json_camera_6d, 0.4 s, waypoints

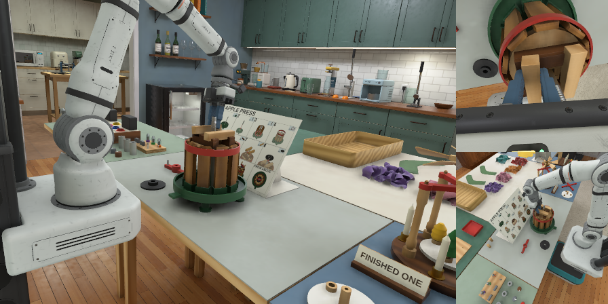R -47 -90 1028, -17 99 -1, 65 11 -76, 23. Base. Camera 428, 7 -96 -26
{"arm": {"position": [-0.047, -0.090, 1.028], "rotation": [0.744, 0.135, 0.654, 0.646, 0.106, -0.756], "gripper": 0.023}, "base": [0.000, 0.000, 0.000]}

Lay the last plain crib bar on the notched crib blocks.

{"arm": {"position": [-0.045, -0.088, 1.026], "rotation": [0.726, 0.129, 0.676, 0.644, 0.219, -0.733], "gripper": 0.013}, "base": [0.000, 0.000, 0.000]}
